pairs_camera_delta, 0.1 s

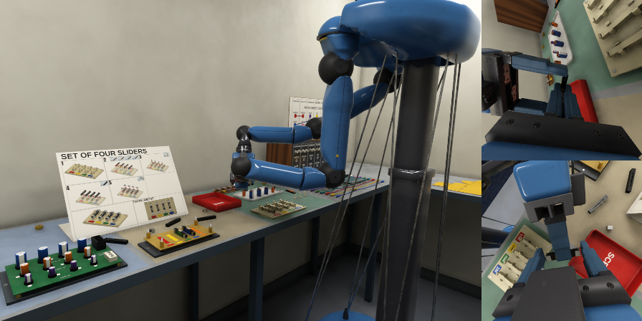R 8 89 1271, -4 93 -36, -100 -3 3, 71. L 6 101 1269, 2 35 94, -3 94 -34, 7. Base. Camera 408, 2 -99 -15

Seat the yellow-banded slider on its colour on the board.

R: position x=+0 y=+2 z=-1 rotation rx=-0.1 ry=+0.1 rz=+0.1 grip=+9 | L: position x=+0 y=+0 z=+0 rotation rx=+0.1 ry=+0.0 rz=+0.0 grip=-7 | base forward=+0 left=+0 turn_left=+0.0
